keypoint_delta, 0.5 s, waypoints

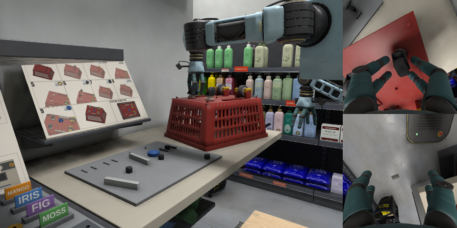R 650 257 1215, 0 100 0, -85 0 -52, 112, tips 19 -66 131, 19 66 131, -19 66 131, -19 -66 131. L 111 91 1150, 0 100 0, -16 0 99, 42, tips 19 29 131, 19 -29 131, -19 -26 130, -19 26 131. Base. Camera 303, 0 17 99, 100 0 0

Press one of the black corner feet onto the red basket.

R500500500 L499465497502501492500501509t500496500i500505500m500503501r500497500 B500500500
